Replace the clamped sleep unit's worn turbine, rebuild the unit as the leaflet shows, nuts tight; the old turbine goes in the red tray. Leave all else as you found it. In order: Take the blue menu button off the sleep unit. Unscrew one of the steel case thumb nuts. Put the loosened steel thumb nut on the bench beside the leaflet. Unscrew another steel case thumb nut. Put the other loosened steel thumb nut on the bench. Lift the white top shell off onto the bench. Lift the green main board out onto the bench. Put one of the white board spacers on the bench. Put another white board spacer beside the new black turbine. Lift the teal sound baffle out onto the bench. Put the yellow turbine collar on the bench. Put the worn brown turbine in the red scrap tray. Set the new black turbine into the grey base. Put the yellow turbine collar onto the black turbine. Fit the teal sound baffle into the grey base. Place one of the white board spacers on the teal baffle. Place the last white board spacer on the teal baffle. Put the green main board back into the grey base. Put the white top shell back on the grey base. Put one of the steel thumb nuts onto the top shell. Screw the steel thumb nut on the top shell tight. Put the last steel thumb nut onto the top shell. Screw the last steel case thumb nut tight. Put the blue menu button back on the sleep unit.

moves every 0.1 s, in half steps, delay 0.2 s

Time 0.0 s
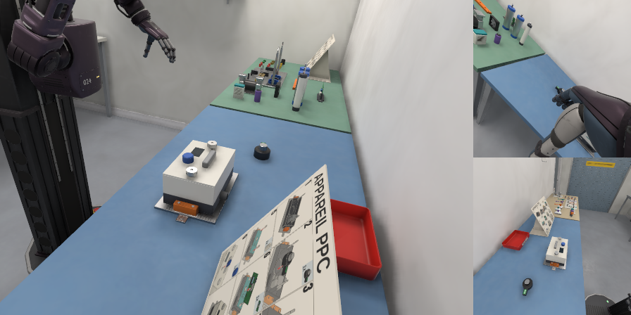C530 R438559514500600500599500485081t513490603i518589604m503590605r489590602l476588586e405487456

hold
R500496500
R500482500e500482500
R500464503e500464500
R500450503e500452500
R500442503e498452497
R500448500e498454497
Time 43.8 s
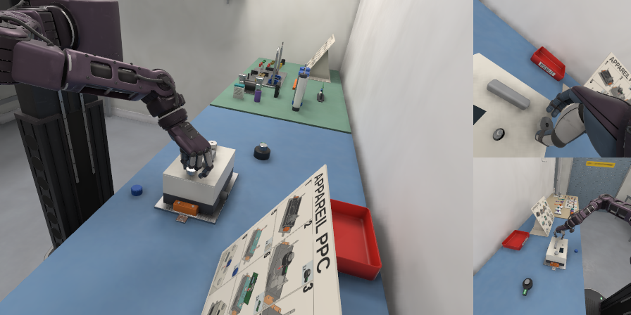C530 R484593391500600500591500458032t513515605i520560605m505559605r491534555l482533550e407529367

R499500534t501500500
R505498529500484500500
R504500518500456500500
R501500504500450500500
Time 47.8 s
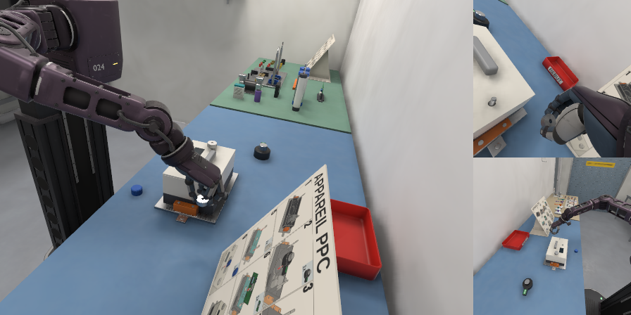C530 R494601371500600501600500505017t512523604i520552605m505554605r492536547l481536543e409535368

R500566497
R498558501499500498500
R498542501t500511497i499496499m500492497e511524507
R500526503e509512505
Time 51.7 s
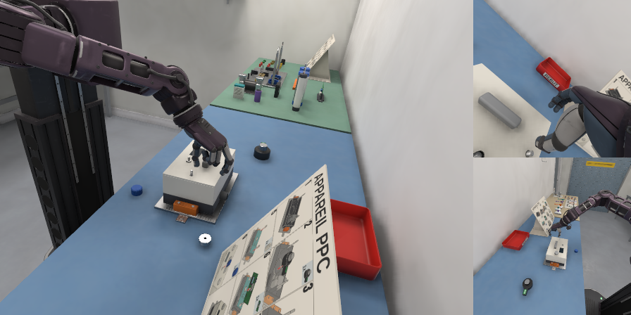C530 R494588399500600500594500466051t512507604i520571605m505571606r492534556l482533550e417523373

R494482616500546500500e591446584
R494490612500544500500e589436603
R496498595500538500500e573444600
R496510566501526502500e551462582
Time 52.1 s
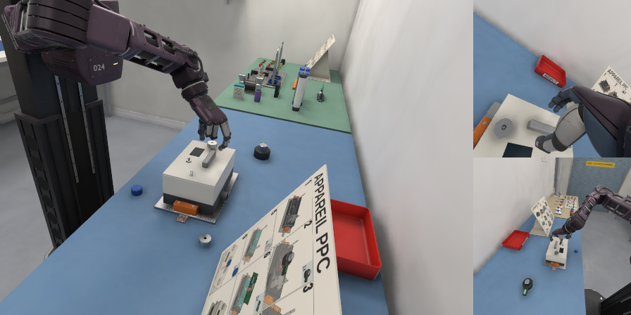C530 R493584422500600500579499439051t512507604i520571605m505571606r492534556l482533550e434513388

R498512540501514502500e529480551
R498510520
R498504507500502500500
hold
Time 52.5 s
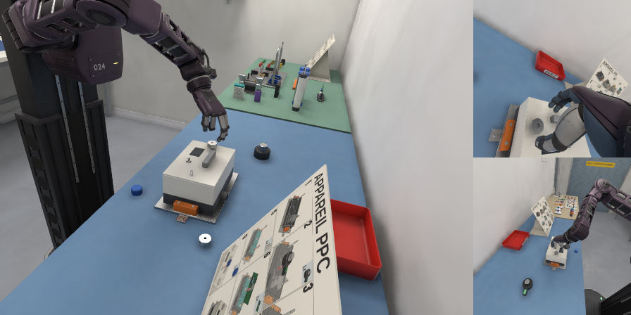C530 R493586431500600500571500429051t512507604i520571605m505571606r492534556l482533550e442508400

hold
R500498503
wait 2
R500510503t500507500i500494500m500494500
R500520503t500513500i500488500m500488500
R498526504i500488500m500488500
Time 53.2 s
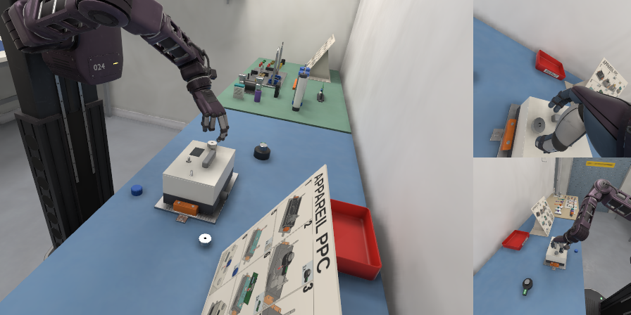C530 R493586431500600500571500429051t512507604i520571605m505571606r492534556l482533550e442509400

R498526504t500511500i500488500m500487500
R500526503t500509500i500495500m500494500
R498526501t500502500i500494500m500494500
R498516501t500503500
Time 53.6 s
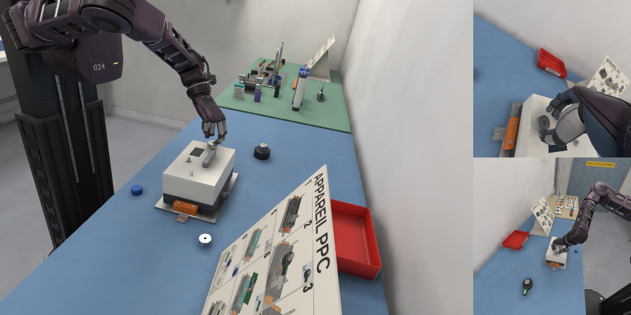C530 R493591432500600500571500429023t512521604i520557606m505557606r492534556l482533550e444512400

Rt502517494i499490497m500491496r500500499l500500499
Rt505535484i497483493m499484491r500500497l500500498
Rt506540478i497480491m499481489
Rt505535482i497481492m500484492l501500498
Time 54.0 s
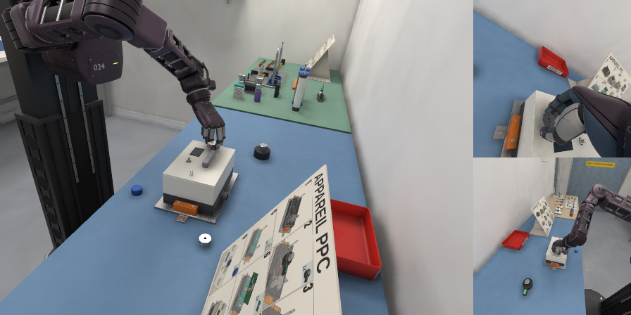C530 R493594431500600500570500429018t512523604i520554605m505553605r492534555l482533550e444514400

Rt505534483m500485493r500500498l501500498
Rt505530487i496483494m498486494r500500498
Rt504524490i497486495m498488495r500500498l500500498
Rt505519494i498489497m500492497r500500498l500500498
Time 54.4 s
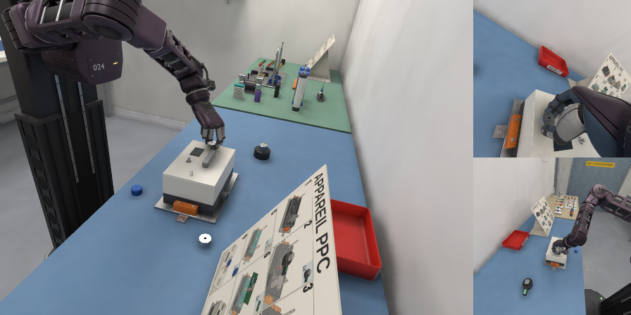C530 R493594431500600500571500429016t511525604i520554605m505552605r492533552l483533547e444514400

R500500503500498500500t505514496i499492498m501494498r500500498
R501500504500494500500t504511497i499493498m501496498r500500498l500500498
R501500504500484500500t503509498i499494498m501497499r500501498
R501500504500454500500t503508498l500501498e480492475
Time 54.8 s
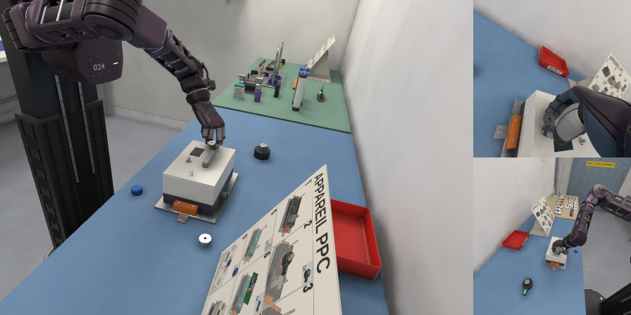C530 R493594431500600500571500430017t512524604i520554606m505552605r492533550l482533545e444514400

R502500506500424500500t503513497i499492498m500495499l500501499
R501500507500408500500t503520493i499489497m500492497r499501499e455506439
R499500506502404499500t503525491i498487496m500490496l500501500
R499500506502402499500e450520440
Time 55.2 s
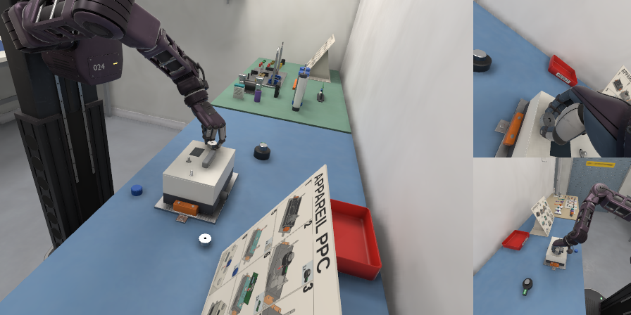C530 R493594431500600500591500459018t513523604i520554605m505552605r492534548l482534543e438513393

R499500506500408500500t504522492r500501499l500501499e459522451
R499500506500440500500t504521493i499488496m499491496
Rt503519494i499489497m499492497r500501499
R498500507500494500500t503518495i499490497m500493498
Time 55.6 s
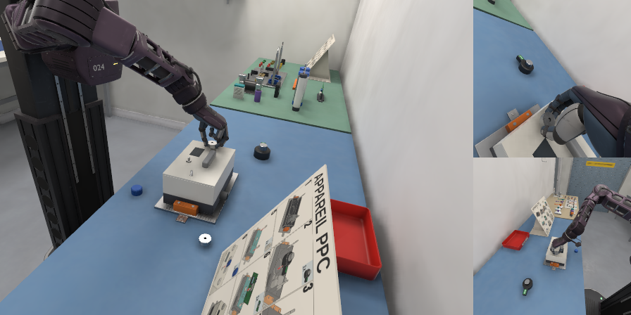C530 R493594431500600500598500521017t512523604i519554606m505552605r491535547l482535543e431516383

Rt503516495i498491497m500495498
Rt503514496i499492497
Rt503512497i499493498m500496499
Rt502506498i500496499m500498499
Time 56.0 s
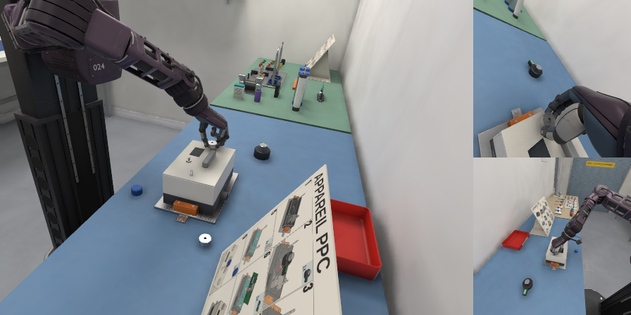C530 R493594432500600500596500527018t512522604i520554606m505553605r491536547l482535543e430516383

Rt500501500i500500501m501500500
Rt500498500i500502500m500502500
Rt500496500i500504500m500504500
R498500504500502500500t501495500i500506499m500507500r500500501l500500501
Rm500507500r500497503l500498504
Rt501500500i500502500m500504500r500498505l500499503
Rm500501500r500499503l501498505
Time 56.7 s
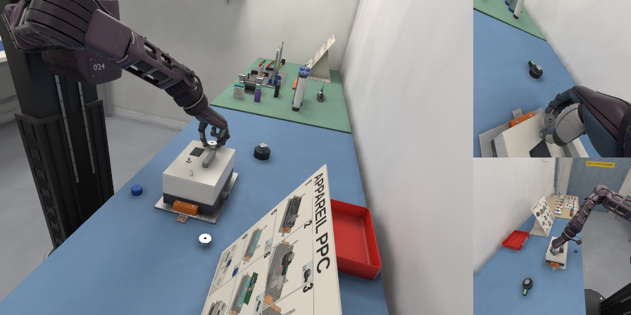C530 R493594432500600500596500526028t512518604i520559605m505558606r491536547l482535543e431517383

R500498503500504500500r500500502
R500498503500510500500m500499500r500501503l501499503
R498500497500528500500
R495500484498556501500r500501503l500500501
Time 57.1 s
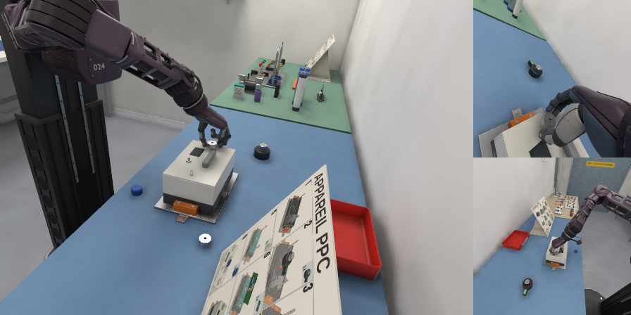C530 R493594432500600500597500525029t512519604i520560606m505560606r492534552l482533548e431517383

R491498476500558500500r500500502l500500501
R487498477500534500500
R485500497
R486500524
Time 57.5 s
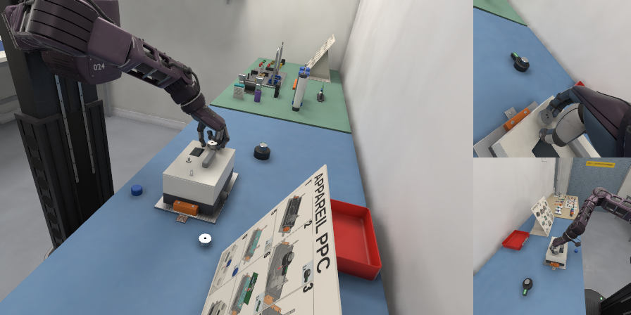C530 R492594428500600500600500493029t512519604i520560606m505560606r492534555l482532550e430520382

R493498546e524496524
R502498557500500500500i499495499
R517498548i499493499
R535500526
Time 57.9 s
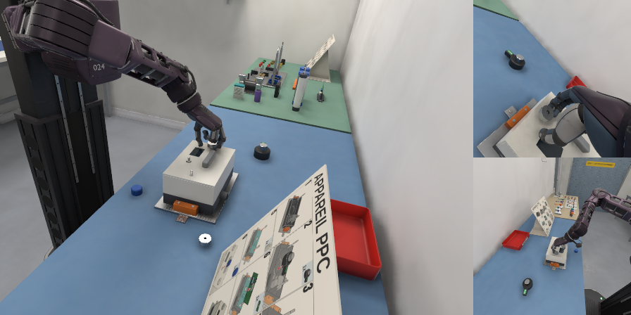C530 R491594432500600500600500491032t512519604i520564606m504562606r492534555l482532550e433520385

R536500494i501500500m501496499
R516500472i500501500m501499499
R498498458
R497498454e474490477
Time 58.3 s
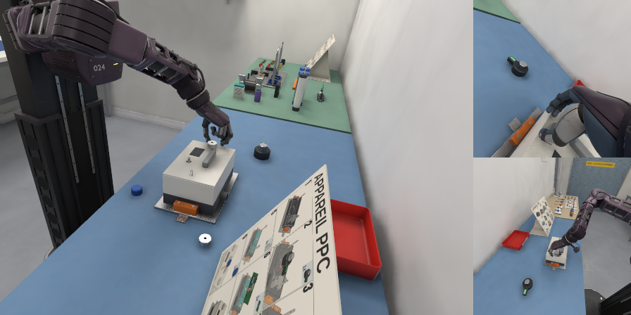C530 R496594435500600501600500491028t513518604i520559605m505559605r492534555l482532550e436521387

R491498456t493503499e476492479
R473500473t492507499
R464500506t496506499
R469500535t500502500
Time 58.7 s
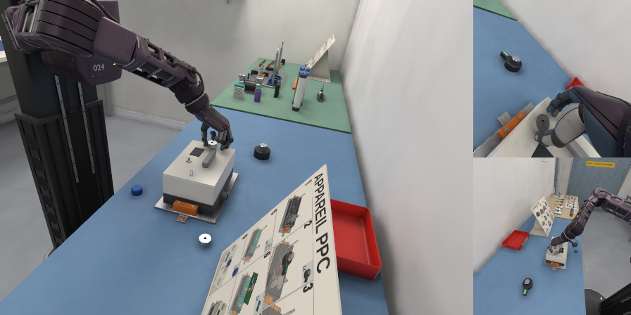C530 R495594427500600501600500491030t513517604i519559605m506559605r492534555l482532550e430520382

R487498551t502500500
R503500559i501497500
R517500548i501493499m500499500
R535498526e525498526
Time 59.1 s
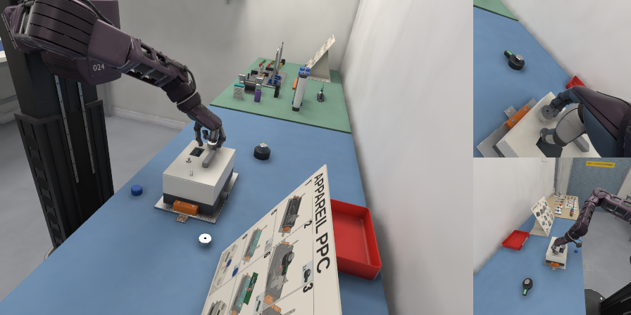C530 R491594432500600500600500491031t512520604i519564606m505563605r492534555l482532550e433521384

R536498494i500499500e512492516
R516500472i500501500e491494492
R499498460
R496498452
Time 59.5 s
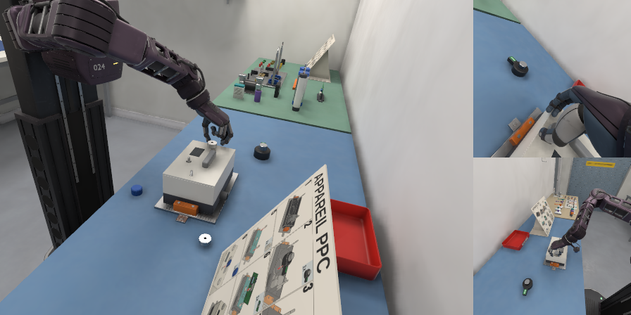C530 R496594435500600501600500491027t513519604i520559605m506560605r492534555l482532550e436520387

R491500456t493502500
R473500473t491507499
R464500503
R470498533t499502500
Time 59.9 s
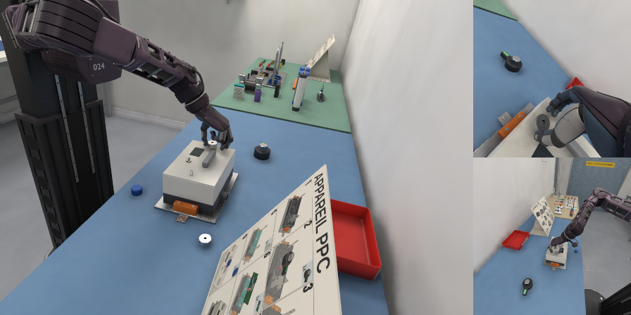C530 R494594427500600501600500491030t514517605i520560605m506559605r492534555l482532550e430520382

R487498551t501500500
R501500560e535500531
R517500548i500493499e534498534
R535498526i500496500
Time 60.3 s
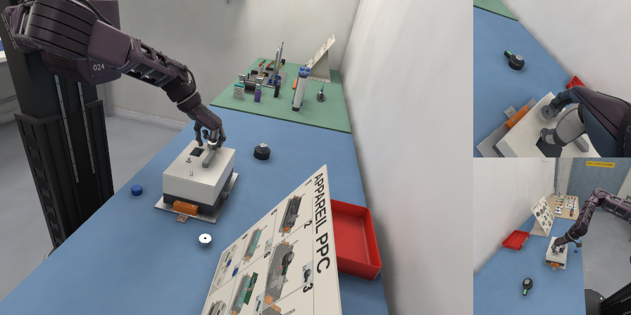C530 R491594432500600500600500491031t512520604i520564606m505562606r492534555l482532550e433521384

R536498494i500499500
R516500472
R498500458i500501500
R497498451
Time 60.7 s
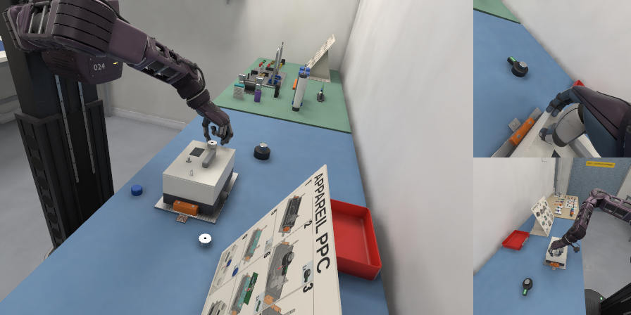C530 R496594435500600501600500491027t513519604i520559605m506560605r492534555l482532550e436521387

R502500458
R505500473t492507499
Rt496507499
Rt500502500
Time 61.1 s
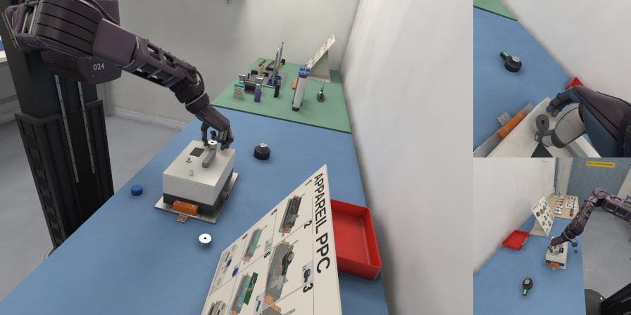C530 R496594427500600501600500491031t513516604i520559605m506559605r492534555l482532550e431521383

hold
hold
Rt501499500
R488500501
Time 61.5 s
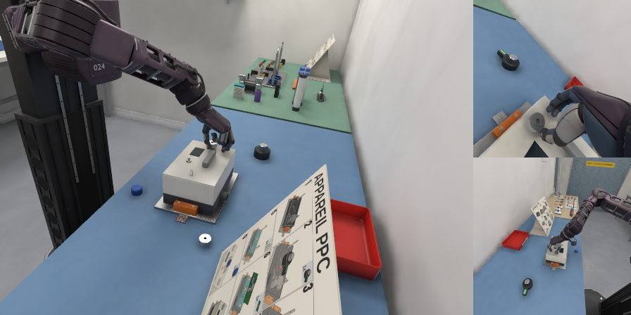C530 R496594427500600501600500491027t512520604i520559605m506559605r492534555l482532550e431521383

R468498502e485492491
R460498514
R469498535
R488500550
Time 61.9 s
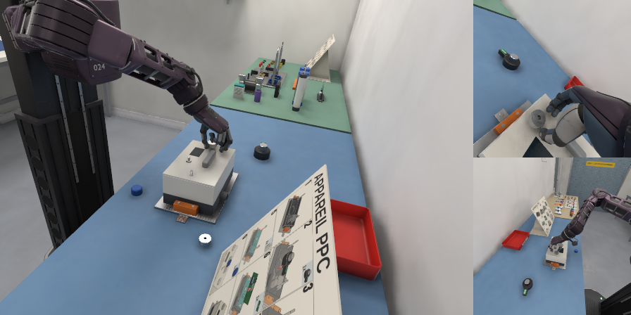C530 R492594427500600500600500491028t512519604i520559605m506559605r492534555l482532550e429520381

R503500559
R517500548i500493499
R535500526
R535500496i500499500
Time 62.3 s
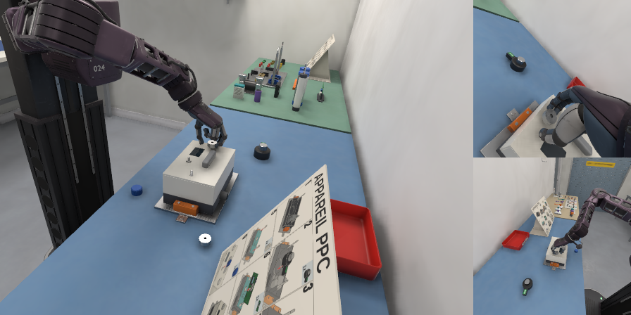C530 R491594435500600500600500491031t512519604i520561605m505564606r492534555l482532550e435521386

R516500472
R499500460e478492479
R497498451
R491498456t493503500
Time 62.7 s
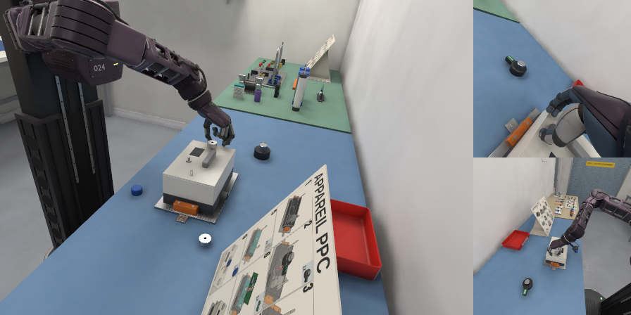C530 R496594434500600501600500491029t517518604i520559605m506559605r492534555l482532550e434521386

R473500473t492507499
R464500506
R470498533t500501500
R488498553
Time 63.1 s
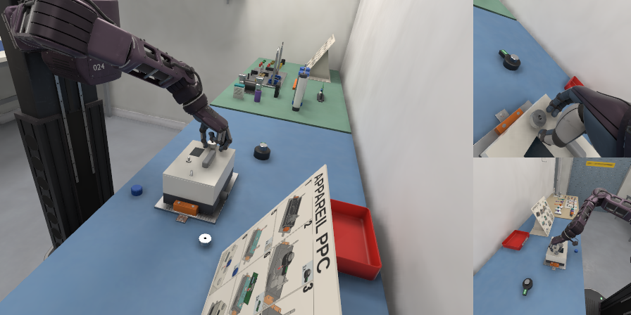C530 R492594426500600501600500491028t511519604i520559605m506559605r492534555l482532550e429520381

R501500560
R517500548t501500500e534498534
R534500524
R536498494
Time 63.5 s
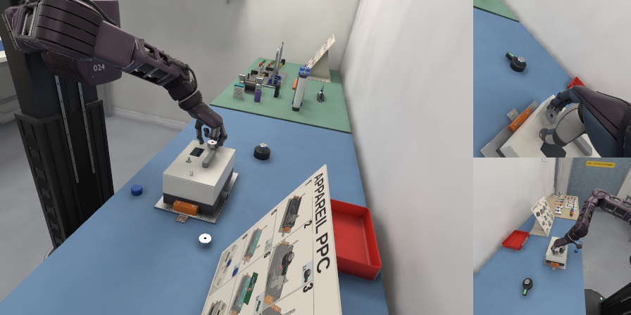C530 R491594435500600501600500491030t512519604i520560605m505564606r492534555l482532550e435521386

R516500472
R499500460
R497498451
R491498456t493503500
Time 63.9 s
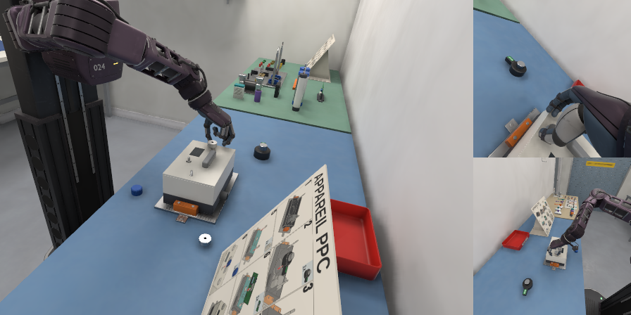C530 R496594434500600501600500491029t517518605i520559605m506559605r492534555l482532550e434521385

R473500473t492507499
R464500506e486496488
R472498535t500501500e506492508
R488498553
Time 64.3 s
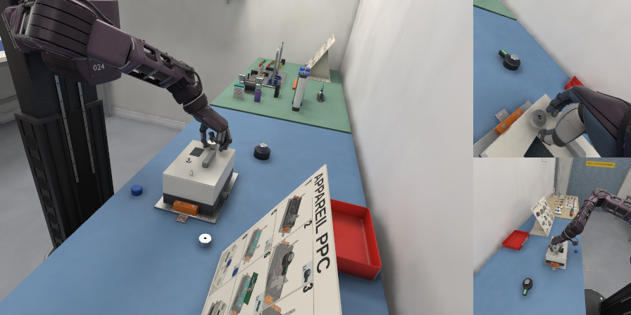C530 R492594426500600501600500491028t512519604i520559605m506559605r492534555l482532550e429521381

R500500558
R516500546t501500500
R534500524
R535498496
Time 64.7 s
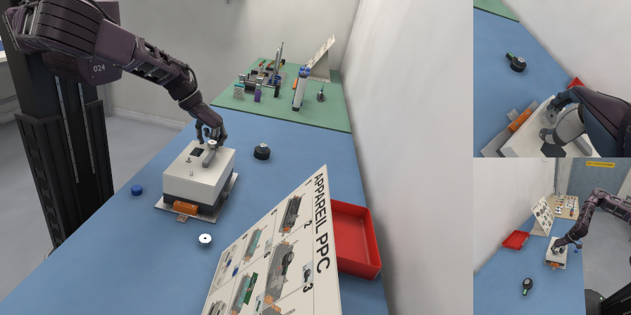C530 R491594435500600500600500491030t512519605i520560605m505564606r492534555l482532550e435521386

R516500472
R501500459
R499498453
R491498456t493503499e476494479
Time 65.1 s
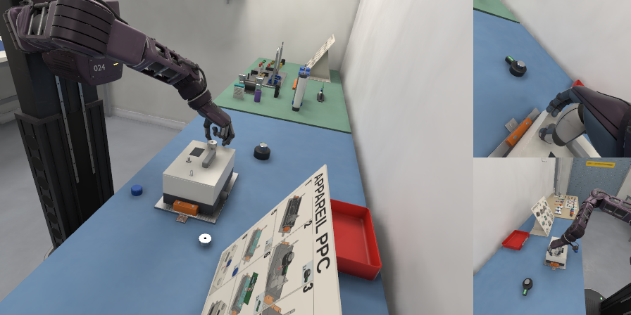C530 R496594434500600501600500491029t517518605i520559605m506559605r492534555l482532550e434521385

R473500473t492507499e473490478
R464500506t496506499e486496488
R469500535t500501500
R487498551
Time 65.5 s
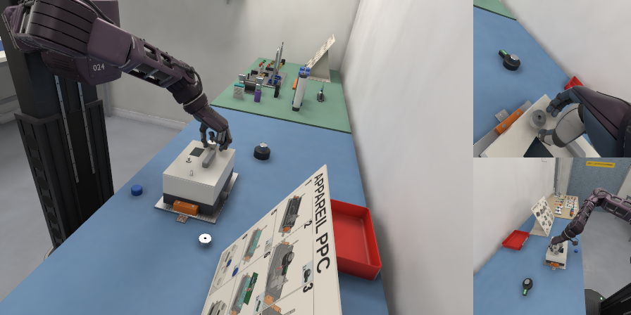C530 R492594426500600501600500491028t512519604i520559605m506559605r492534555l482532550e429520381

R501500560
R517500548
R535498526
R536498494
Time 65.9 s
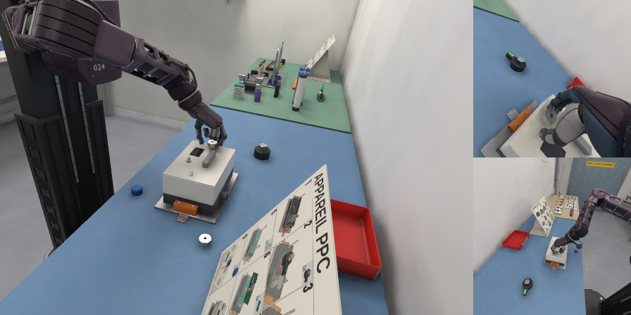C530 R491594435500600501600500491030t512519604i520560605m505564606r492534555l482532550e435521386

R516500472
R499500460e478496479
R497500451e474494477
R502500458t493503500e478492482
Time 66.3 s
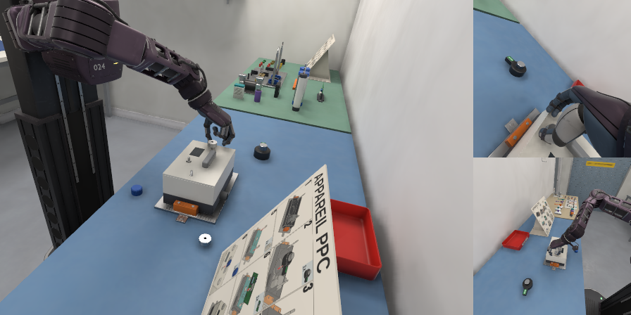C530 R496594434500600501600500491029t516518605i520559605m506559605r492534555l482532550e434521385

R505500473t492507499
Rt496507499
R501498502t500502500
Rt502500500
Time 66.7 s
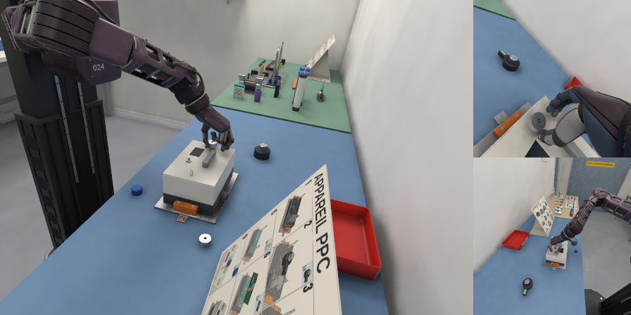C530 R496594427500600501600500491028t511519604i520559605m506559605r492534555l482532550e431520383

R494498502
R477500503
R461500505
R463498524
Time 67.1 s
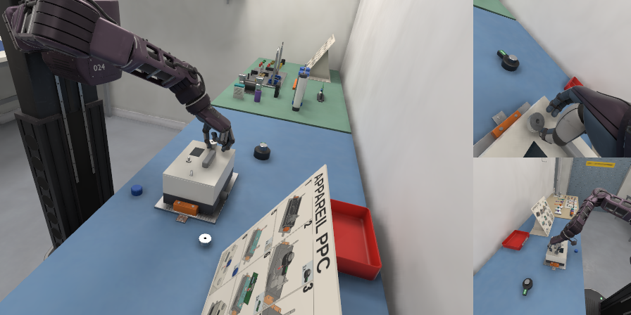C530 R495593427500600501600500491027t512519604i520559605m506559605r492534555l482532550e431520382

R478498543
R498500555
R510500558
R525500539i500494499e529500528
